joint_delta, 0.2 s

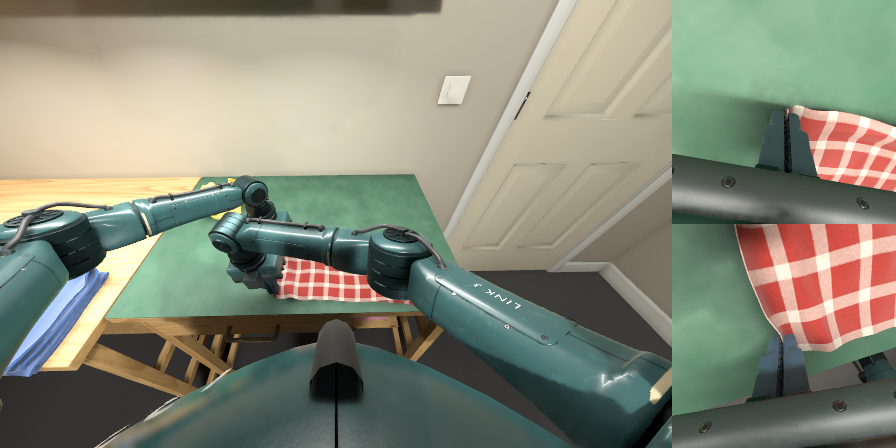R joints 66 -23 -89 50 64 -93 75, 397 157 803, 0 -17 -98, 0 -98 17, 2. L joints 72 33 -90 76 85 -70 -138, 528 160 800, 0 -17 -99, 0 -99 17, 3. Torso joints 389. Base. Head 0 45. Camera 110 0 1319, 71 0 -71, 0 -100 0

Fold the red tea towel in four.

R506508506520501492508498 L507501503506502492504498 B500500500 E500500
